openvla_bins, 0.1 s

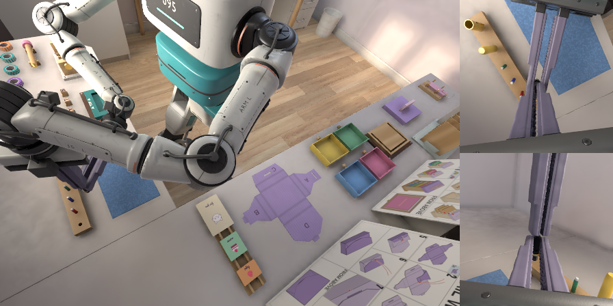R -368 80 557, -13 87 -48, -98 -19 -6, 11. L -365 70 527, -17 52 84, 97 -9 25, 4. Base. Camera 661, 16 -52 -84

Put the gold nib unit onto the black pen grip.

128 128 128 128 128 128 16 128 128 128 121 153 167 0 128 128 128
